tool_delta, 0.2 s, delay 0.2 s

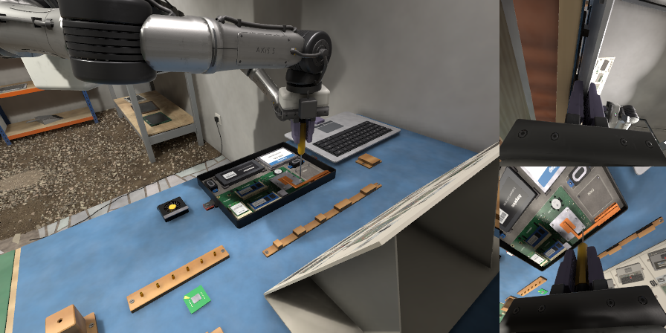R 99 266 535, 0 100 0, 100 0 7, 16. L 219 394 877, 55 0 -83, 0 -100 0, 5. Base. Camera 406, -4 54 84, 100 7 0

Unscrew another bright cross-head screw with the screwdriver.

R498502500500500612484 L500500500500500500495 B500500500
